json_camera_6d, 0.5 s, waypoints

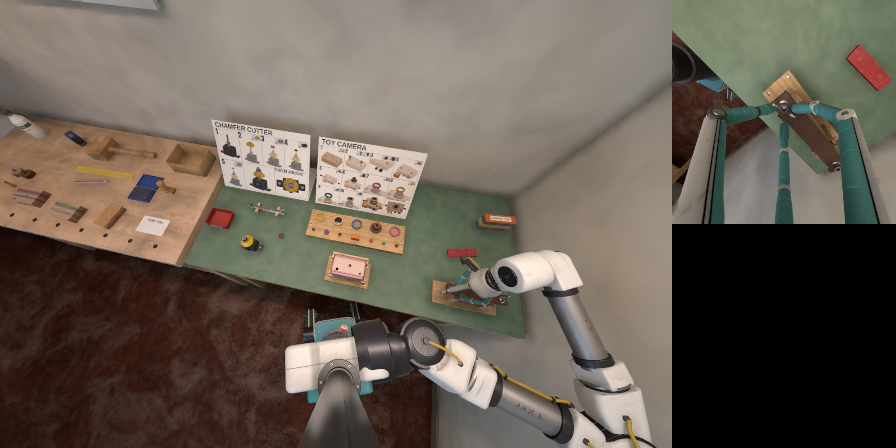R 415 228 766, 0 41 91, 99 -13 6, 28, tips 0 -21 199, 18 10 199, -17 10 199. Base. Head -8 66. Camera 1783, -1 -41 -91
{"arm": {"position": [0.415, 0.228, 0.766], "rotation": [-0.142, -0.902, 0.408, 0.990, -0.130, 0.057], "gripper": 0.028, "thumb": [0.000, -0.021, 0.199], "index": [0.018, 0.010, 0.199], "middle": [-0.017, 0.010, 0.199]}, "base": [0.000, 0.000, 0.000], "head": [-0.134, 1.145]}

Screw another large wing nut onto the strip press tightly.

{"arm": {"position": [0.405, 0.230, 0.766], "rotation": [0.741, -0.613, 0.274, 0.671, 0.676, -0.305], "gripper": 0.031, "thumb": [0.000, -0.021, 0.199], "index": [0.019, 0.010, 0.199], "middle": [-0.018, 0.011, 0.200]}, "base": [0.000, 0.000, 0.000], "head": [-0.135, 1.145]}
